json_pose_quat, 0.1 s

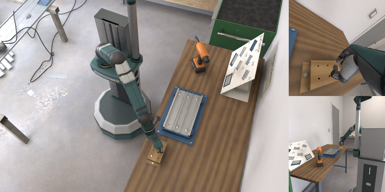R 440 593 71, 4 7 -100, 56 82 8, 5, tips 17 32 107, 18 61 108, 7 43 74. Base. Camera 932 812 1542, -45 -27 -85, -47 88 -3
{"arm": {"position": [0.440, 0.593, 0.071], "rotation": [0.010, 0.294, 0.955, 0.040], "gripper": 0.005, "thumb": [0.017, 0.032, 0.107], "index": [0.018, 0.061, 0.108], "middle": [0.007, 0.043, 0.074]}, "base": [0.000, 0.000, 0.000]}

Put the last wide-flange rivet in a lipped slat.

{"arm": {"position": [0.479, 0.579, 0.062], "rotation": [0.013, 0.319, 0.947, 0.042], "index": [0.018, 0.062, 0.108]}}
